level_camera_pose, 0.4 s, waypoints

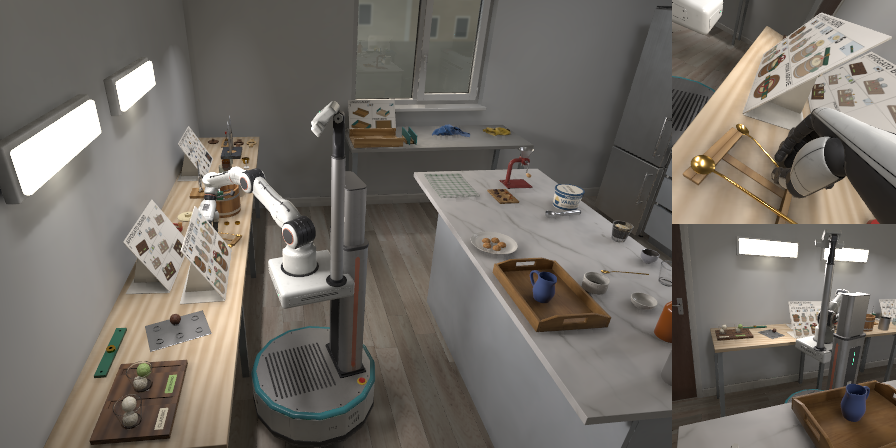R -629 1215 2116, 7 100 -2, -20 0 -98, 11, tips 21 50 176, 30 82 178, 5 83 177, -16 62 160, -25 46 102. Base. Camera 1242, 1 47 88, 100 -1 0
R343804779507600498480500402011t500500500i500500500m500500500r500500500l500500500 B500500500

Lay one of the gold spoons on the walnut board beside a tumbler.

R343804779507600498480500402000t502514496i500491497m501491495r500500499
